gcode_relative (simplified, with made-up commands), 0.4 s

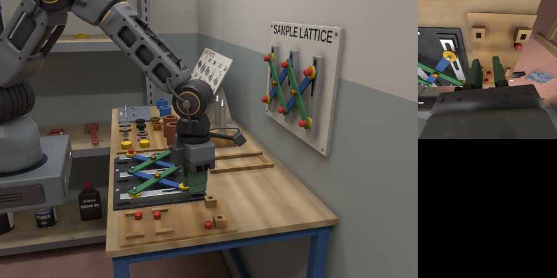R 465 -237 79, 0 0 -100, 16 -99 0, 23. Base. Camera 298 -921 440, 26 90 -34, 96 -28 0

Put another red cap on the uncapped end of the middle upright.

G91 G1 X-0.8 Y-60.7 Z-14.3 A0.2 B-0.1 C-1.8 S22.9
